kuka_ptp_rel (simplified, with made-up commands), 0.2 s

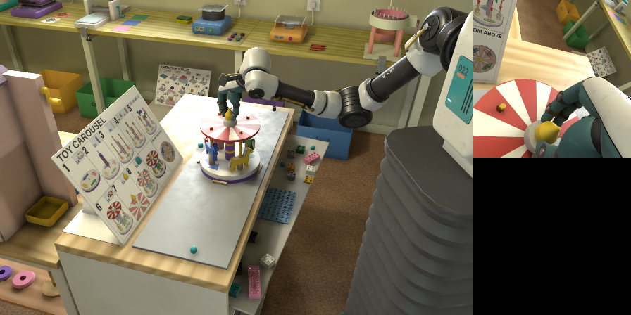R joints 17 30 98 -1 -94 56, 470 -478 1006, 1 1 -100, 50 -86 -1, 21, tips 15 27 124, 24 62 125, 6 63 125, -10 42 56, -22 42 51. Torso joints 448. Base. Camera 601 656 1652, -11 -81 -58, -99 13 0

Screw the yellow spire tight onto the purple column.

PTP_REL {A1 7.32, A2 -6.03, A3 -9.59, A4 -12.22, A5 -8.53, A6 14.06}
GRIP(6.2)
